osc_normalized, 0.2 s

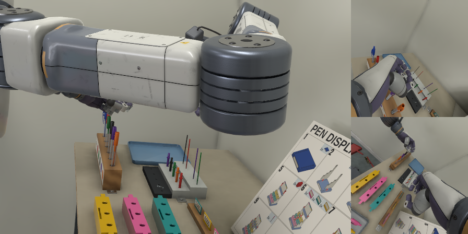R 453 -277 1033, 0 0 -100, 41 91 0, 3, tips 17 34 106, 18 61 108, 6 43 74, -10 40 66, -21 39 59. L 533 18 974, 53 -72 -46, -80 -60 1, 0, tips 17 -39 106, 19 -51 108, 6 -44 67, -10 -41 60, -22 -41 54. Camera -258 -826 1245, 73 64 -23, 68 -73 13

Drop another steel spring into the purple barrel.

[0.000, 0.000, 0.000, 0.000, 0.000, 0.000, 0.93, 0.000, 0.000, 0.000, 0.000, 0.000, 0.000, 0.000, 0.000, 0.000, 0.000, 0.000, 0.000, 0.000, 0.000, 0.000, -0.056, 0.039, -0.017, -0.180, -0.140, 0.040, 1.00, 0.000, 0.000, 0.000, 0.000, 0.000, 0.000, 0.000, 0.000, 0.000, 0.000, 0.000, 0.000, 0.000, 0.000, 0.000]
